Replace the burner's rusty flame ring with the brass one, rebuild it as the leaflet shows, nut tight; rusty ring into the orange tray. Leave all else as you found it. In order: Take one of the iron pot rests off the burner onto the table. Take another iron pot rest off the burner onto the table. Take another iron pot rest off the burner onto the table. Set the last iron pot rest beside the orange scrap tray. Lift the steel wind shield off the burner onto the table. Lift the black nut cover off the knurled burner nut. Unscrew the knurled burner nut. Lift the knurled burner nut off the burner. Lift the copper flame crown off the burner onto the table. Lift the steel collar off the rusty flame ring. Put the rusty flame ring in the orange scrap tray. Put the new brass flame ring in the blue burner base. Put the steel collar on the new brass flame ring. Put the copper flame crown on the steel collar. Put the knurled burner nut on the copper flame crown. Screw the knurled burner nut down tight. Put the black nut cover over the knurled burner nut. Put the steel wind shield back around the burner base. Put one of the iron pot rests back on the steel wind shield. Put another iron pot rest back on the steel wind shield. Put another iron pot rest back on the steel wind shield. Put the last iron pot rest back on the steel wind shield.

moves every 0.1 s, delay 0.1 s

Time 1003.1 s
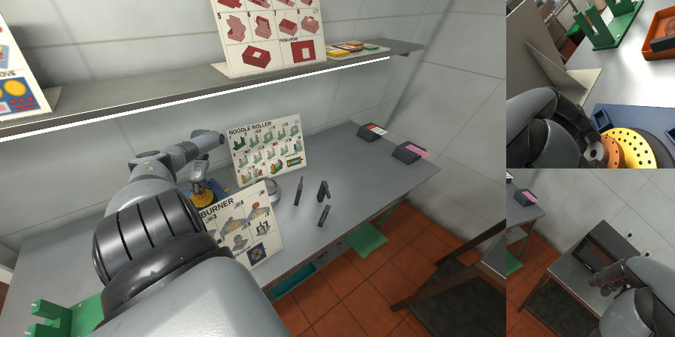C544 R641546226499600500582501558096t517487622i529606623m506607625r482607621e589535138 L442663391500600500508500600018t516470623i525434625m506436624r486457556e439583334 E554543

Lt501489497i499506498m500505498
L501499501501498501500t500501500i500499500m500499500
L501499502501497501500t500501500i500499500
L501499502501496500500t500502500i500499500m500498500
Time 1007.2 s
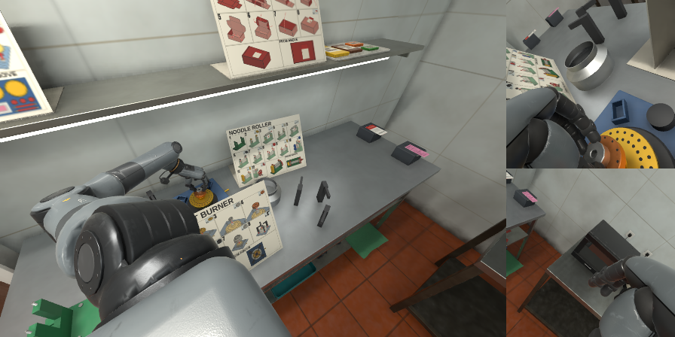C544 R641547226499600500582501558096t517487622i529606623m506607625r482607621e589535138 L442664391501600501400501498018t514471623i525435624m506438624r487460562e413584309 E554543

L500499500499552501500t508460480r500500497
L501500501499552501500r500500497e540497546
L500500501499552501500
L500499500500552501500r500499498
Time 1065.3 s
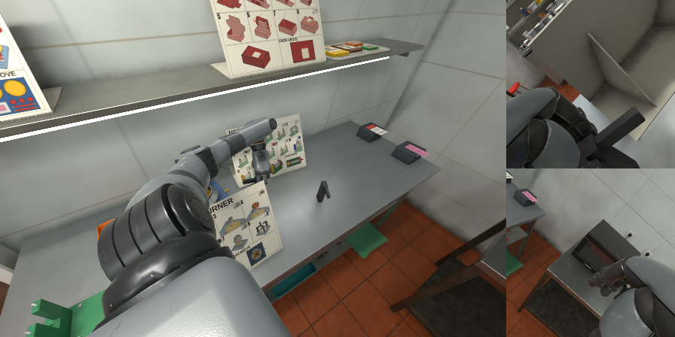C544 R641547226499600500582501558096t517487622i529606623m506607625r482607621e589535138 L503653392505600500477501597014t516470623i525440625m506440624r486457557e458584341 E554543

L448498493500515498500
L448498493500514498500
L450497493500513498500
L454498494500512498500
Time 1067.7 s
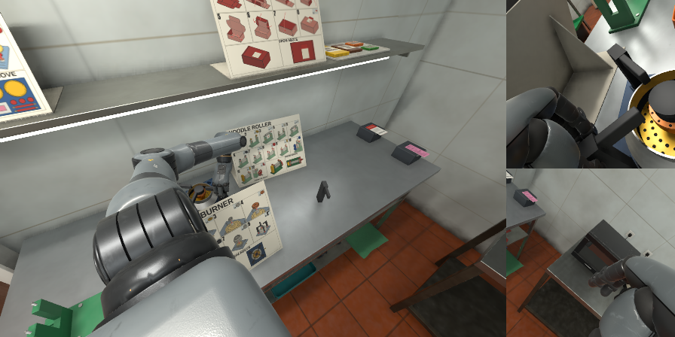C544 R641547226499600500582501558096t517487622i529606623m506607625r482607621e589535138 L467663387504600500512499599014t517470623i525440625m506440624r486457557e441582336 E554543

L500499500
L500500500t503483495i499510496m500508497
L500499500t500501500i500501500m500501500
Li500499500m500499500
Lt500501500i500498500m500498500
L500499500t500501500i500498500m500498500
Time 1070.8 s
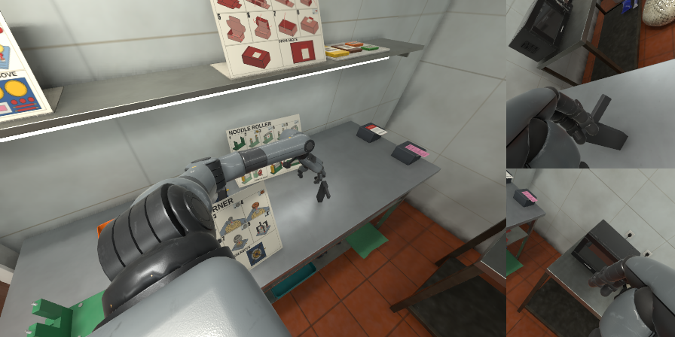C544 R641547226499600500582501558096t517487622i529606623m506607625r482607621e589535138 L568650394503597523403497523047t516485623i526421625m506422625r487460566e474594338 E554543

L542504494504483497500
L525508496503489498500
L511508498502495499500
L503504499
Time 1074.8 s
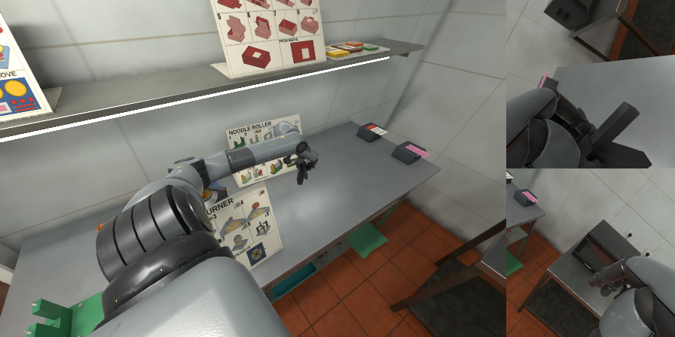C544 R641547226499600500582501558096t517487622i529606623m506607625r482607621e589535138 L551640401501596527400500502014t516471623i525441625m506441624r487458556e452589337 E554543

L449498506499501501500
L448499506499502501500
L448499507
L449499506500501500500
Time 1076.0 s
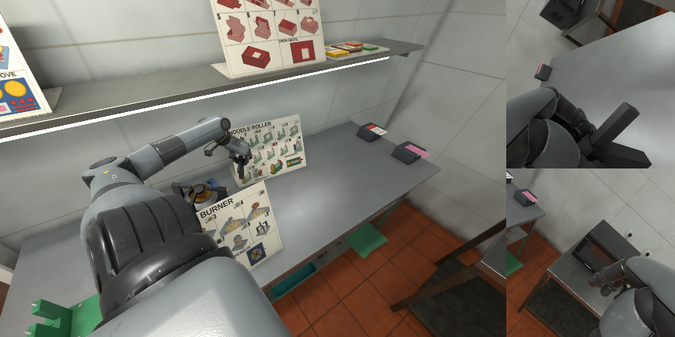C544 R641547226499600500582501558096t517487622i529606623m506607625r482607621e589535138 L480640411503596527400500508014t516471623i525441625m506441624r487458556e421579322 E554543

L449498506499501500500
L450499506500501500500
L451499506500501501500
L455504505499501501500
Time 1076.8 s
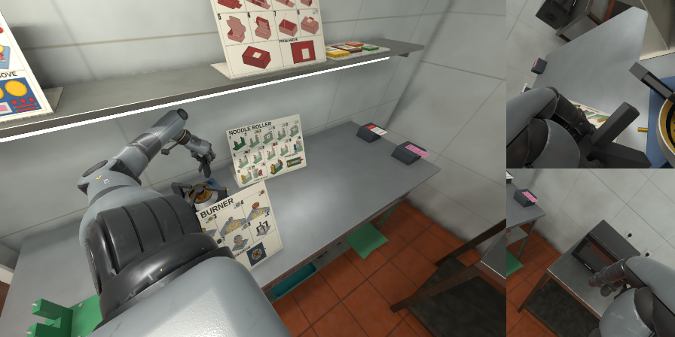C544 R641547226499600500582501558096t517487622i529606623m506607625r482607621e589535138 L446647416503596527401500512014t516471623i525441625m506441624r487458556e424582324 E554543

L499520500
L501509499
hold
hold
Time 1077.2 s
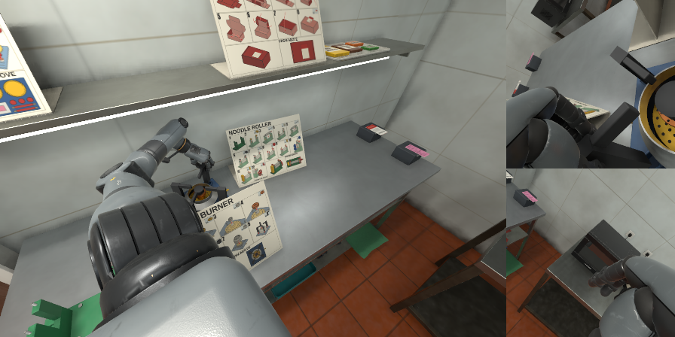C544 R641547226499600500582501558096t517487622i529606623m506607625r482607621e589535138 L445655416503596526401500512014t516471623i525441625m506441624r487458556e427584325 E554543

hold
hold
hold
L501501501498500501500
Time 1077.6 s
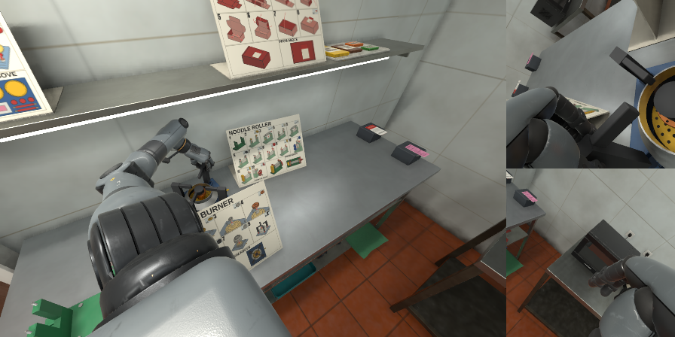C544 R641547226499600500582501558096t517487622i529606623m506607625r482607621e589535138 L445655416503596527401500512014t516471623i525441625m506441624r487458556e426584325 E554543

L502504501497500501500
L502507501498500501500
L501509500
L500510499
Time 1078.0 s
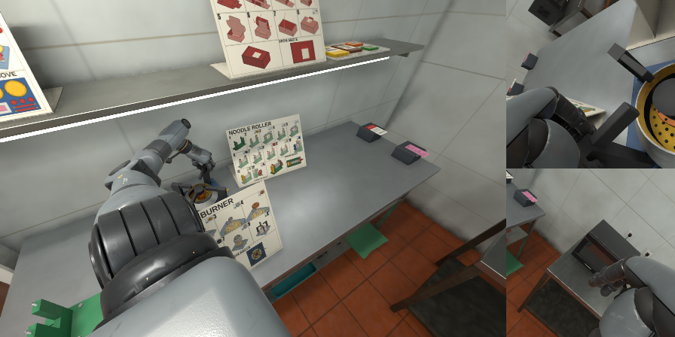C544 R641547226499600500582501558096t517487622i529606623m506607625r482607621e589535138 L446659416502597524401499512014t516471623i525441625m506441624r487458556e431585328 E554543

L500510499
L500509499
L500506500i498521491m500516492r500499500
L500502500
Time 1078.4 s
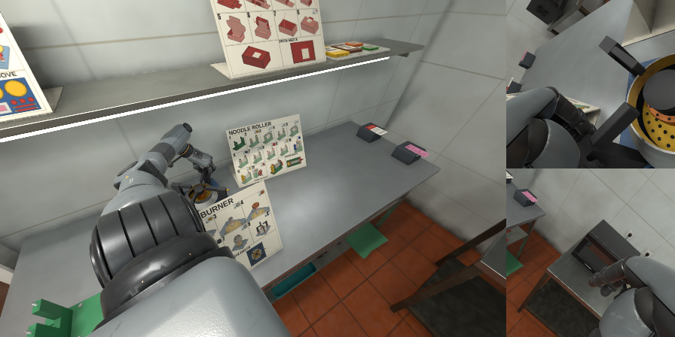C544 R641547226499600500582501558096t517487622i529606623m506607625r482607621e589535138 L446663416502597524401499512014t516471623i525441625m506441624r486458556e434587329 E554543

hold
L500498499
hold
hold
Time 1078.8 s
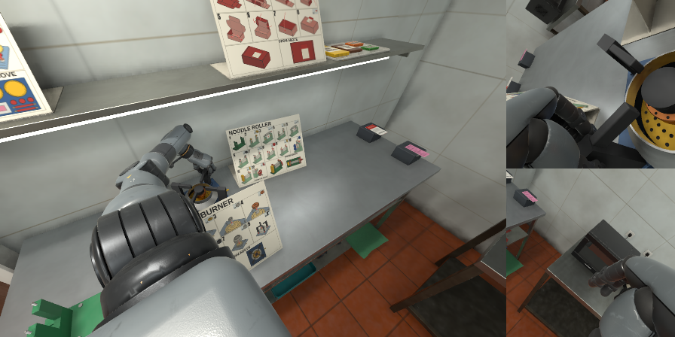C544 R641547226499600500582501558096t517487622i529606623m506607625r482607621e589535138 L446664416501597524401499512014t516471623i525441625m506441624r486457556e434587329 E554543

hold
L500500500t503481494i499511496m500508496
Lt501500500i500501500m500501500
L500500499t500501500i500499500m500499500
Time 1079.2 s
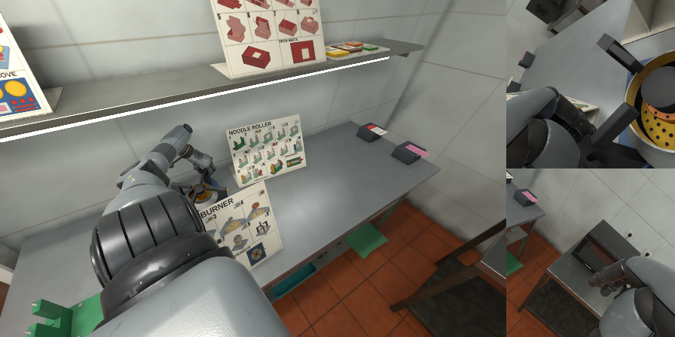C544 R641547226499600500582501558096t517487622i529606623m506607625r482607621e589535138 L446664416502597524401499512015t516472624i525440625m506440625r486457556e434587330 E554543

L499500499t500501500i500498500m500498500
Lt500501500i500498500m500498500
L500498500t500502500i500497500m500497500
L500490500t500507499i501490499m500492499r500501504
L500480499t500511499i501486499m500487499r500503506e484492494
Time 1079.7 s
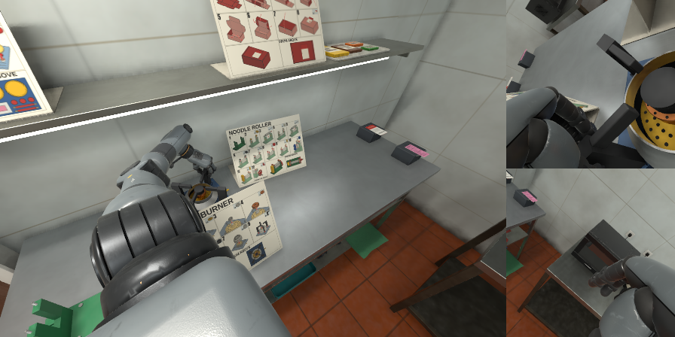C544 R641547226499600500582501558096t517487622i529606623m506607625r482607621e589535138 L446663416501597524401499512021t516475624i525437625m506437625r486457556e433586329 E554543

L500472499t501514500i502483500m500483500r500502507e481487493
L499468497t501516500i502483500m500482500r500501506
L493471493499497499500t500514500i501485500m500484500r500500504
L484478487497495499500t500508500r500500503
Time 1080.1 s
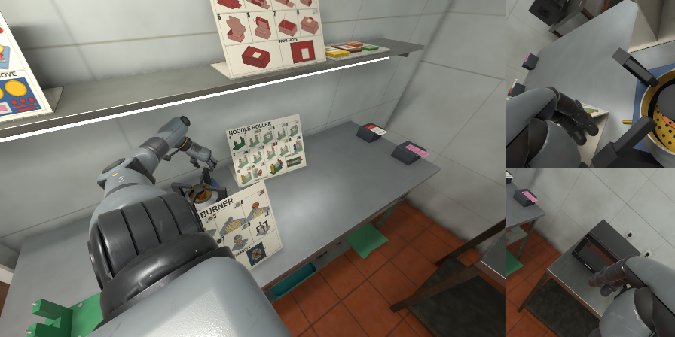C544 R641547226499600500582501558096t517487622i529606623m506607625r482607621e589535138 L445651416501597524401499511057t517491624i527417625m506418624r487459564e424581324 E554543

L474487479496492499500m500495500
L466494472496490499500
L462496468496489498500e473494466
L462495468496488498500e476493467
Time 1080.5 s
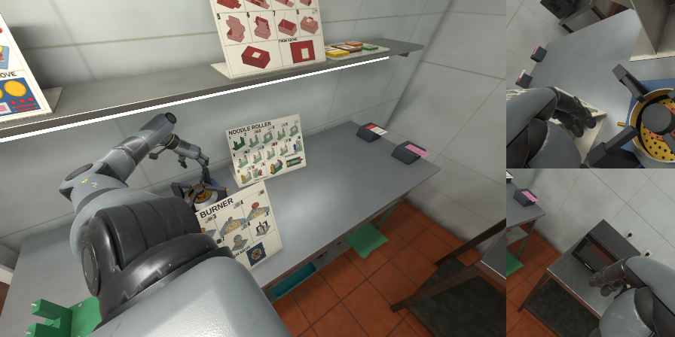C544 R641547226499600500582501558096t517487622i529606623m506607625r482607621e589535138 L430645403500598518400501495070t517496623i527410625m506410624r487459566e412577312 E554543

L463496468495488499500e479491469
L463497468495488499500
L463496469495489499500
L463496469495489498500e492507471
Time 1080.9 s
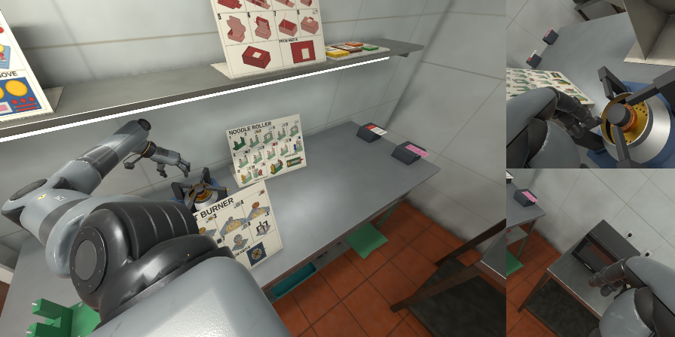C544 R641547226499600500582501558096t517487622i529606623m506607625r482607621e589535139 L416644391499599512402501479070t517496623i527410625m506410624r487459566e403574298 E554543

L463496469495489498500e497516471
L462497469495488499500e500519473
L464497470496489500500e502518475
L467497473496490499500e502512481
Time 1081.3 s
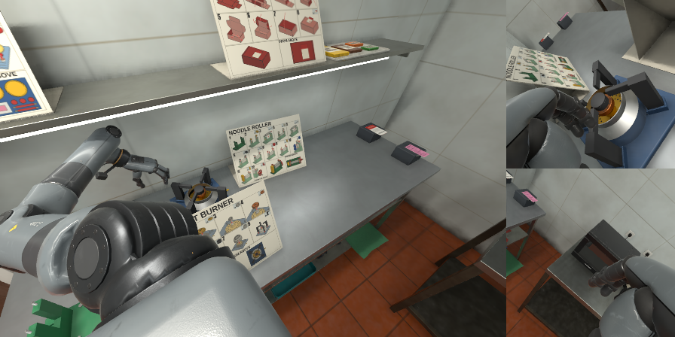C544 R641547226499600500582501558096t517487622i529606623m506607625r482607621e589535138 L397642376500600504408501460070t517496623i527410625m506410624r487459566e403582285 E554543

L475498479496492499500e500504488
L483499486497495500500e501503493
L491499494e501502497
Le501502499
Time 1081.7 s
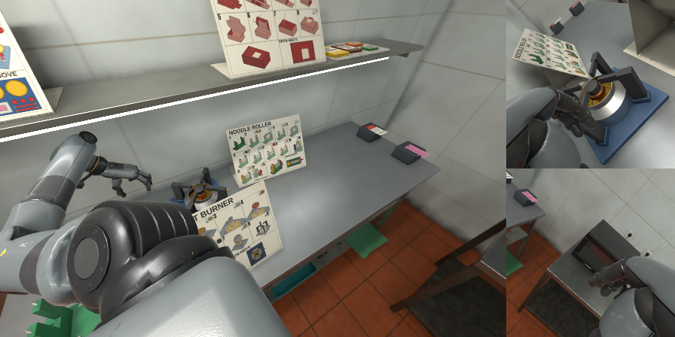C544 R641547226499600500582501558096t517487622i529606623m506607625r482607621e589535138 L389641369501600500412501453070t517496623i527410625m506410624r487459566e403584282 E554543

L500500500
hold
hold
hold
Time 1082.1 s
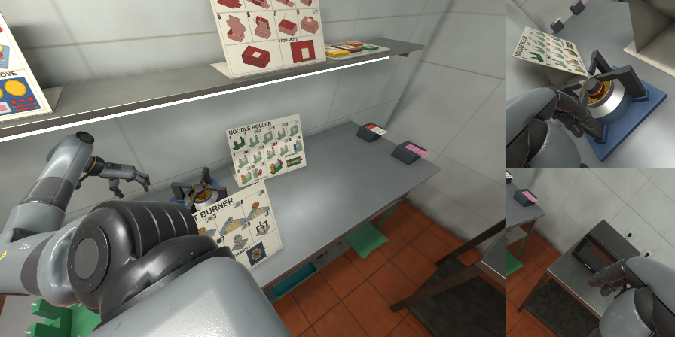C544 R641547226499600500582501558096t517487622i529606623m506607625r482607621e589535138 L389641369500600500412500453070t517496623i527410625m506410624r487459566e403584282 E554543

hold
hold
hold
hold
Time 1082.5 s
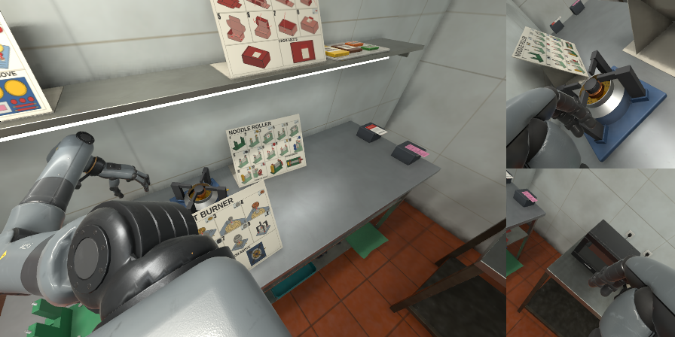C544 R641546226499600500582501558096t517487622i529606623m506607625r482607621e589535138 L389641369500600500412500453070t517496623i527410625m506410624r487459566e403584282 E554543

hold
hold
hold
hold
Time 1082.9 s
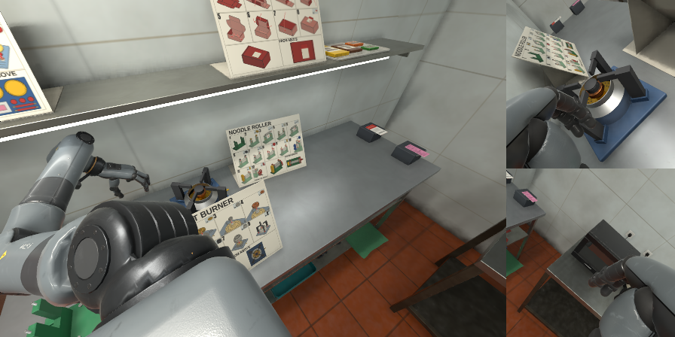C544 R641547226499600500582501558096t517487622i529606623m506607625r482607621e589535138 L389641369500600500412500453070t517496623i527410625m506410624r487459566e403584282 E554543

done
